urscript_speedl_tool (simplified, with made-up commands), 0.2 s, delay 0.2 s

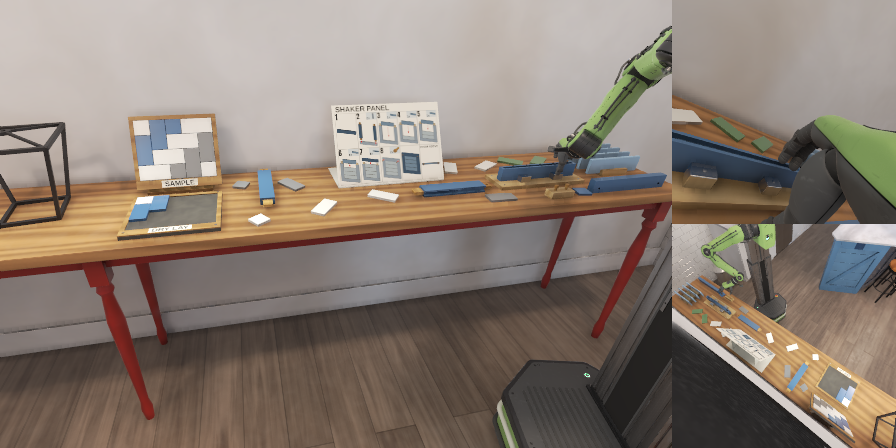R 791 506 1305, 15 90 42, 29 -44 85, 64, tips 15 7 125, 24 86 126, 6 86 125, -10 40 67. Base. Camera 628, 1 51 86, 100 -2 0

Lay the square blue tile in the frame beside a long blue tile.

speedl(in_tool([0.000, 0.000, 0.000, 0.00, 0.00, 0.00]), a=5)
rq_move(86)
set_thumb([0.000, 0.000, 0.000])
set_index([0.000, 0.000, 0.000])
set_middle([0.000, 0.000, 0.000])
set_ring([0.000, 0.000, 0.000])
set_base([-0.090, 0.003, -0.30])
